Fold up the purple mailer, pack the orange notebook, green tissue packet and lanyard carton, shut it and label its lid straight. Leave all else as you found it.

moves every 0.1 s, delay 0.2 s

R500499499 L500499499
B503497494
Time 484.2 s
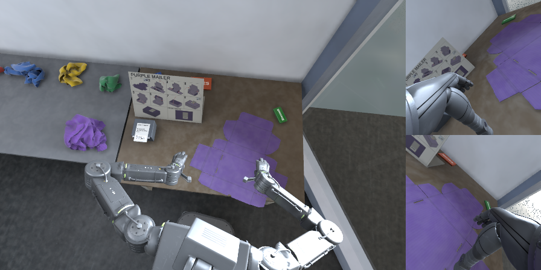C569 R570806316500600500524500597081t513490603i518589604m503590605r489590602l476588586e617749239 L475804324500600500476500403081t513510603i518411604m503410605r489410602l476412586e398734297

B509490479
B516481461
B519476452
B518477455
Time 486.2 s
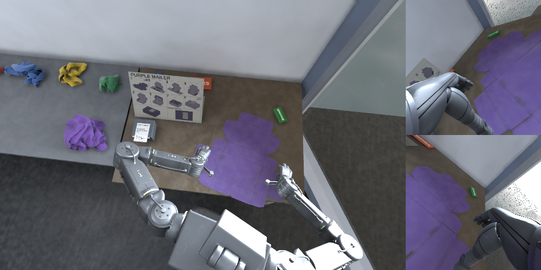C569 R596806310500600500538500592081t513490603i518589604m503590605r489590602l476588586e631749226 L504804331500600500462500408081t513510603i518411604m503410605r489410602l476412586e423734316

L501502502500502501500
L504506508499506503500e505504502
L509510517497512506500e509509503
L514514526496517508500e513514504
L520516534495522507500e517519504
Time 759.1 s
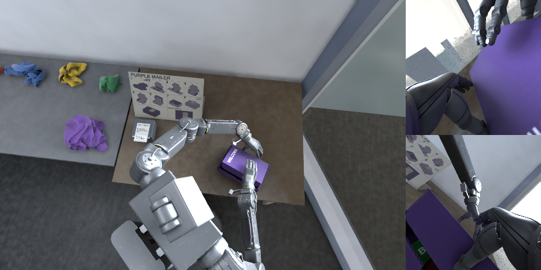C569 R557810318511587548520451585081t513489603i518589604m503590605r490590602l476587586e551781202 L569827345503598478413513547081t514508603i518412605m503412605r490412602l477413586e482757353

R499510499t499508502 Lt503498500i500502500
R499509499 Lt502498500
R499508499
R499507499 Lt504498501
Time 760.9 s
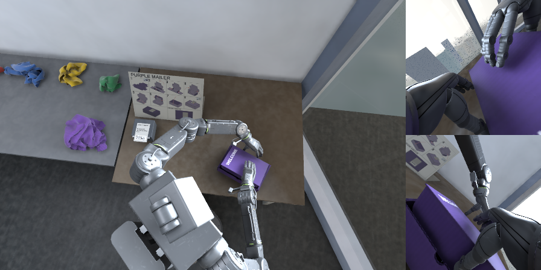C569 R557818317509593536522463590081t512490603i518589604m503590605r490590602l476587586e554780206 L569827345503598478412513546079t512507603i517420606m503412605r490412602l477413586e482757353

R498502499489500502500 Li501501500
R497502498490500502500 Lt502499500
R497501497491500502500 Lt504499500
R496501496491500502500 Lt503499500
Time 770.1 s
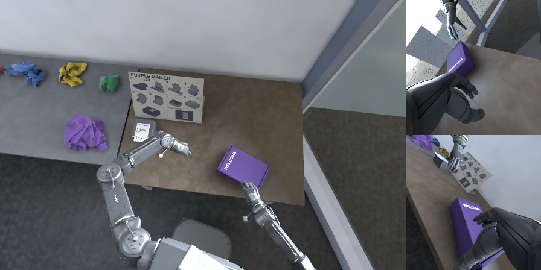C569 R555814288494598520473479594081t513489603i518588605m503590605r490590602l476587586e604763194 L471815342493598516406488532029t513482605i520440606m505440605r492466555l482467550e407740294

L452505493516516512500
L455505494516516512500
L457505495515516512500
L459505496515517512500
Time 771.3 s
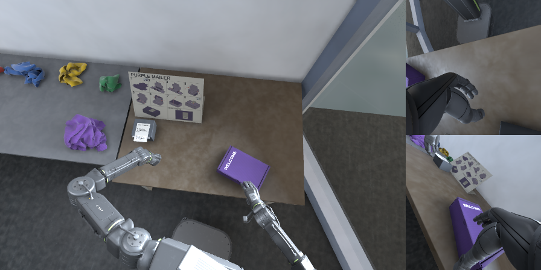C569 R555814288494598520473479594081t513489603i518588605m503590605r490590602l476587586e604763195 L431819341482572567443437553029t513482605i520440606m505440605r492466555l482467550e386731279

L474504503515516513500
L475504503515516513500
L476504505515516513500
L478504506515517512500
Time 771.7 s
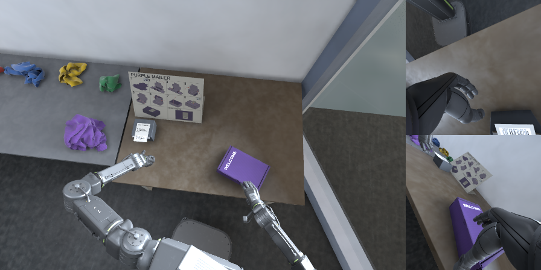C569 R555814288494598520473479594081t513489603i518588605m503590605r490590602l476587586e604763195 L422820343488557582464421549029t513482605i520440606m505440605r492466555l482467550e384730276

L481505508515517512500
L482506510515517512500
L485506516515517512500
L489507519514516512500
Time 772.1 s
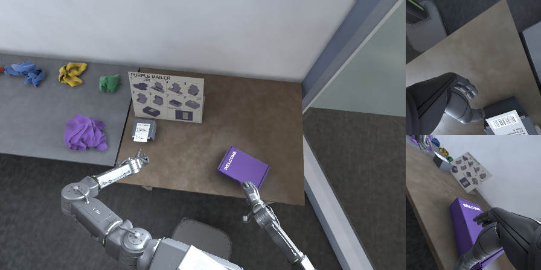C569 R555814288494598520473479594081t513489603i518588605m503590605r490590602l476587586e604763195 L415821345497542591483410541029t513482605i520440606m505440605r492466555l482467550e382730274

L493506515510512509500
hold
hold
hold
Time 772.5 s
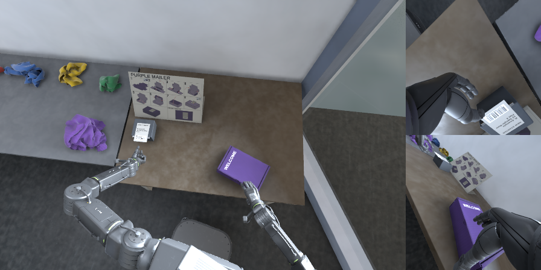C569 R555814288494598520473479594081t513489603i518588605m503590605r490590602l476587586e604763195 L411823351508528596500404528029t513482605i520440606m505440605r492466555l482467550e383733274

hold
hold
L499500507
L499501514
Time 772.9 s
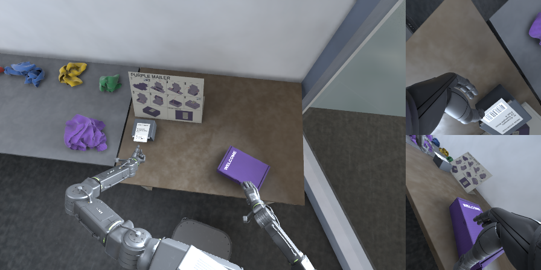C569 R555814288494598520473479594081t513489603i518588605m503590605r490590602l476587586e604763195 L411824352510526596503404526029t513482605i520440606m505440605r492466555l482467550e384734274

L498501520
L499501522
L500501520
L500500518
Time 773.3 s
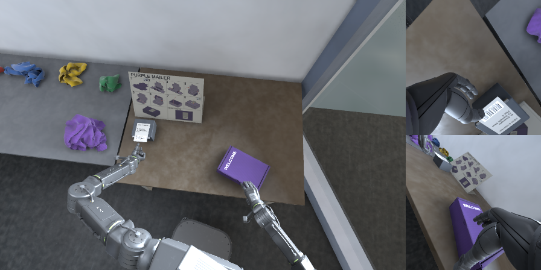C569 R555814288494598520473479594081t513489603i518588605m503590605r490590602l476587586e604763195 L410824356510526596503404526029t513482605i520440606m505440605r492466555l482467550e385735275

L501499516
L501499514
L502499510
hold
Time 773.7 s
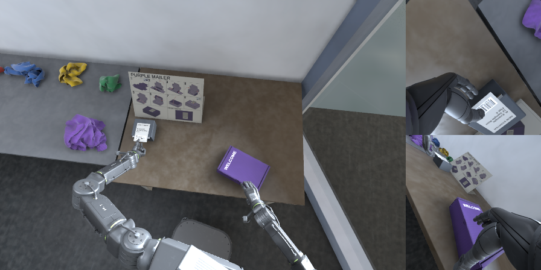C569 R555814288494598520473479594081t513489603i518588605m503590605r490590602l476587586e604763195 L410825362510526596503404526029t513482605i520440606m505440605r492466555l482467550e388737279

hold
Lt500497500i500504500m500503500
Lt500495500i500506500m500505500
L500499499t500495500i500506500m500505500
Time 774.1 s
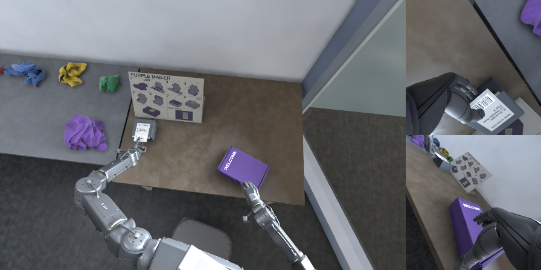C569 R555814288494598520473479594081t513489603i518588605m503590605r490590602l476587586e604763195 L411825364510526596503404526029t513482605i520440606m505440605r492466555l482467550e390737280

Lt500495500i500506500m500505500
Lt500496500i500506500m500505500
Lt500496500i500506500m500505500
Lt500495500i500506500m500506500
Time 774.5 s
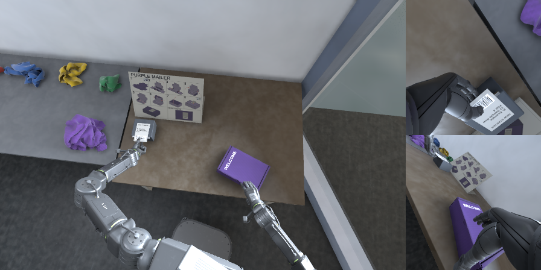C569 R555814288494598520473479594081t513489603i518588605m503590605r490590602l476587586e604763195 L411825364510526596503404526018t513476605i520446606m505445605r492466555l482467550e390737280

Lt500495500i500507500m500506500
Lt500495500i500506500m500506500
Lt500495500i500505499m500506500
Lt500495500
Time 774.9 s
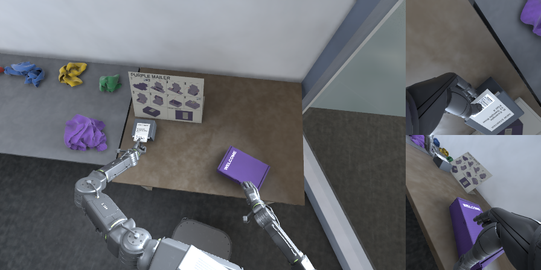C569 R555814288494598520473479594081t513489603i518588605m503590605r490590602l476587586e604763195 L411825364510526596503404526004t513470605i520455606m505453606r492466555l482467550e390737280

Lt500498499i500503499m500501499
Lt500493497i499505498m500502498
Lt501488495i498508497m499506496r499500497l501500498
Lt501485494i497508497
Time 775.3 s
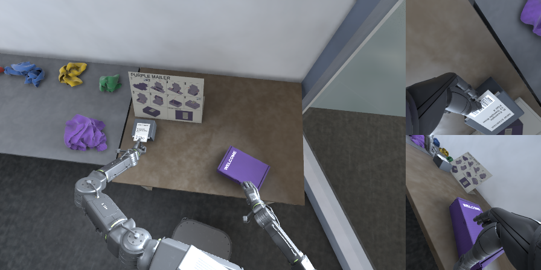C569 R555814288494598520473479594081t513489603i518588605m503590605r490590602l476587586e604763195 L411825364510526596503404526000t513468605i520458606m505457605r492466555l482467550e390737280

hold
Li497508496m500505497r500500498l501500498
Lr500500498
Lr500500498l500500498
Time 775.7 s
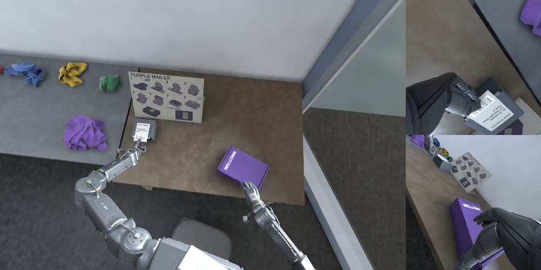C569 R555814288494598520473479594081t513489603i518588605m503590605r490590602l476587586e604763195 L410825364510526596503404526000t512467604i519458605m505458604r491466552l482467548e390737280

L501496498i498508497r500500498l500500498
L500492499
L500487499t502486495r500499498l500499498
L500484500
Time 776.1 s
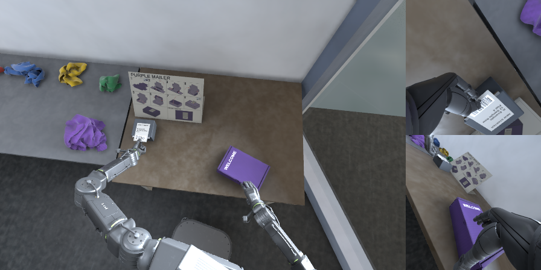C569 R555814288494598520473479594081t513489603i518588605m503590605r490590602l476587586e604763195 L411824364510526596503404526000t513467604i520458605m506458604r492466550l482467545e390737280

L500481499
L500478497r500499498l500499499
L500474495
L500471493
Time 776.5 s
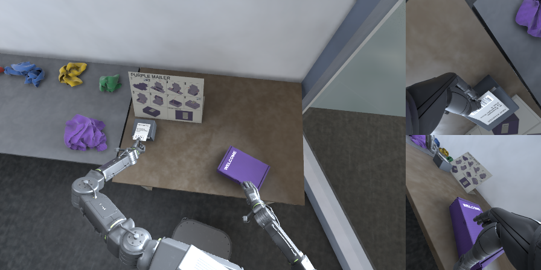C569 R555814288494598520473479594081t513489603i518588605m503590605r490590602l476587586e604763195 L411820364510526596503404526000t513467604i520459605m506458604r492465548l482466544e388735280

L500469491
L500468490
L500473491
L500482494
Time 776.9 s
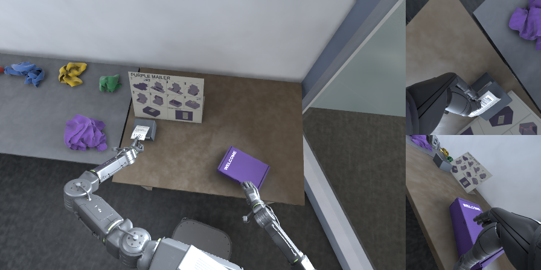C569 R555814288494598520473479594081t513489603i518588605m503590605r490590602l476587586e604763195 L410813363510526596503404526000t513467604i520459605m506458604r492465547l482465543e385729277

hold
hold
hold
hold
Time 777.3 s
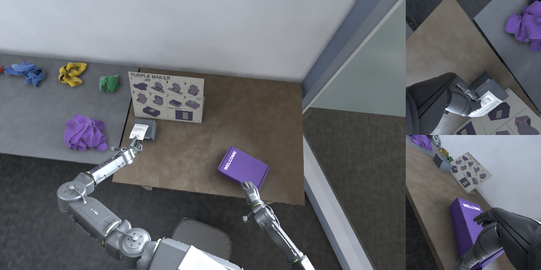C569 R555814288494598520473479594081t513489603i518588605m503590605r490590602l476587586e604763195 L410806361510526596503404526000t513467604i520459605m506458604r492465547l482465543e382725274

hold
R507487506498494498500t500501500i500501500m500499500r500499500 L517490496495502498500
R514475514496488496500t500503501i500497501m500497500r500496500l500498501 L534483493490503495500
R524468523493483493500t499508501i500491501m500492500r500491500l501494503 L552483490486504493500
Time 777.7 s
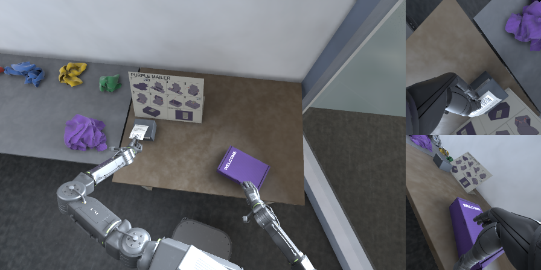C569 R555814288494598520473479594081t513489603i518588604m503590605r490590602l476587586e604763195 L410806361510526596503404526000t513467604i520459605m506458604r492465547l482465543e382725274

R530469527492481493500t499512501i500487501m500488500r500487500l501490505 L563488487484504492500e510497516
R535473530492479493500t500514501i500489500m500488500r500487500l500489504 L569494485484505492500
R538477531492479494500t500511500i500490500m500488500r500487500l500488502 L571497483486504492500
R540481531493479496500t500511500i500490500m500488500r500488500l500489501 L570499481488504493500
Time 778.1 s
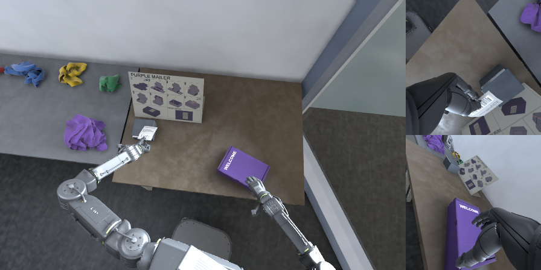C569 R562806294498599512456488589066t512499605i518577606m504579605r490579602l477579590e610754203 L425802358516539591497408539000t513467604i520459605m506458604r492465547l482465543e383724276

R541484531494479497500t500511500i500490500m500488500r500488500l500489500 L570500480490504494500
R542489530495479499500t500510500i500489500m500488500r500488500l500489500 L570500480491504494500
R542495528496478500500t500510500i500487500m500488500r500488500l500490500 L570501479493504495500
R539506524497478501500t500510500m500489500r500495500l500496500 L570501479495504496500
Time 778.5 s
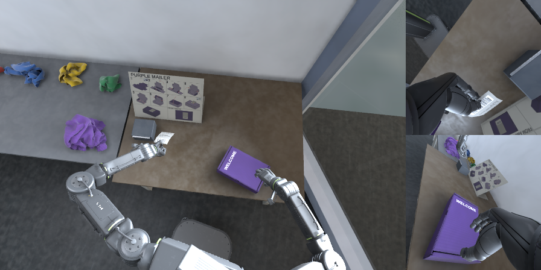C569 R575801304502600504437498578039t512513605i518565606m504565605r490563602l477564592e612747214 L447802352522549584493414551000t513467604i520459605m506458604r492465547l482465543e388726283

R534515519498480501500t500510500i500493500m500494500r500495500l500495500 L569500478497504497500e533512526
R523515512499485501500t500505500m500496500 L569499478499504498500e536512526
Rt500501499i500497499 L569499477501505498500e539513525
R505504501t500502500i500499500 L569499476502505499500
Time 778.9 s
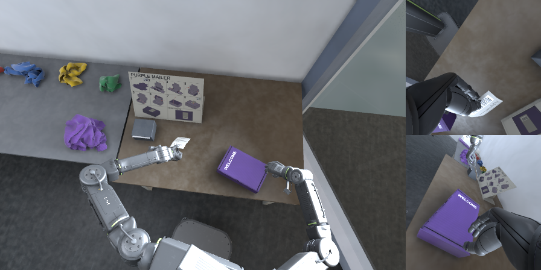C569 R587803312500600500421500562016t512525605i518553606m504553606r490554602l477555592e609746225 L469803346528552581492418556000t513467604i520459605m506458604r492465547l482465543e397730290

Rt500502500 L569500475503505499500
R500500499 L569499475504505500500
L569499475505505501500
L569498476507505501500
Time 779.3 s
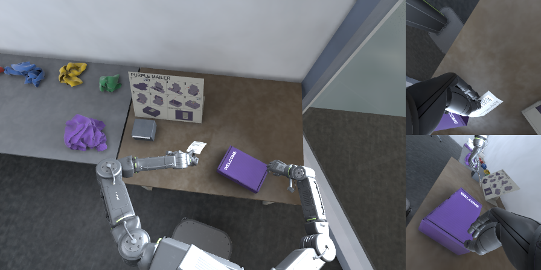C569 R589804312500600500418500557012t513527605i518552606m504551606r490552602l477553592e606747229 L490803339532551580494417555000t513467604i520459605m506458604r492465547l482465543e409734298

L568499475508506502500
L568499475509506502500
L567499474509506503500
L567499473510506503500
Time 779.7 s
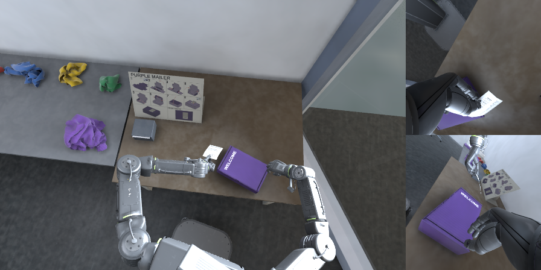C569 R589805313500600500418500557012t513527605i518552606m504551606r490552602l477553592e606747229 L512803332536546581498413549000t513467604i520459605m506458604r492465547l482465543e426740303

L567499473510506504500
L567500473511506504500
L567503473511507504500
L564509473511507504500
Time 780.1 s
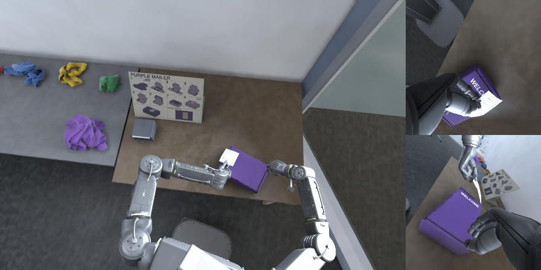C569 R589805313500600500418500557012t513527605i518552606m504551606r490552602l477553592e606747229 L533802324539539583505409540000t513467604i520459605m506458604r492465547l482465543e446744304

L558514475510507504500
L541513481507506503500
hold
hold
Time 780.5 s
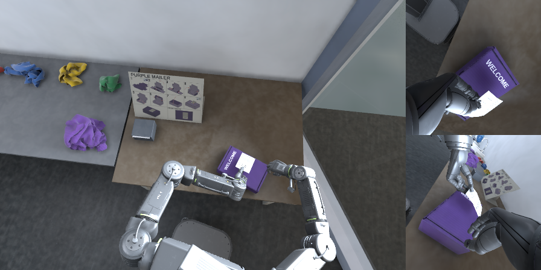C569 R589805313500600500418500557012t513527605i518552606m504551606r490552602l477553592e606747229 L553805316543531585511405529000t513467604i520459605m506458604r492465547l482465543e468748299

hold
L499500499
hold
hold
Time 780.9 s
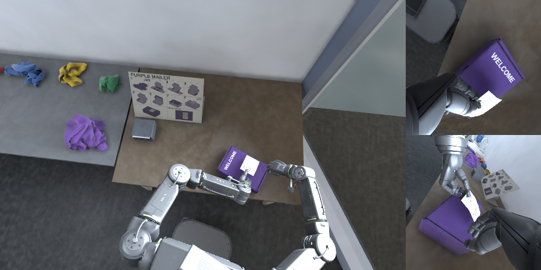C569 R589805313500600500418500557012t513527605i518552606m504551606r490552602l477553592e606747229 L557807314545529584513404526000t513467604i520459605m506458604r492465547l482465543e474749296

hold
L498500500
hold
hold
R498499499
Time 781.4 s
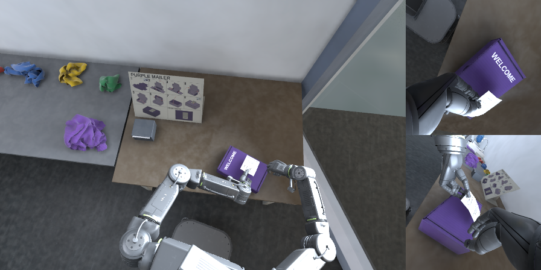C569 R589805313500600500418500558012t513527605i518552606m504551606r490552602l477553592e606747229 L557807314546530584513404527000t513467604i520459605m506458604r492465547l482465543e474749296

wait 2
L498504499499500500500
L498508499498500500500
L498512499497501500500
L498513498496501501500
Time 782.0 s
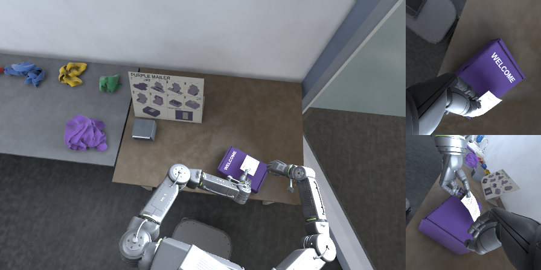C569 R589805313500600500418500557012t513527605i518552606m504551606r490552602l477553592e606747229 L557807314546530584513404527000t513467604i520459605m506458604r492465547l482465543e474749296

L498514497495501501500
L497513496495500502500
L496513495495500502500
L496513495495500503500
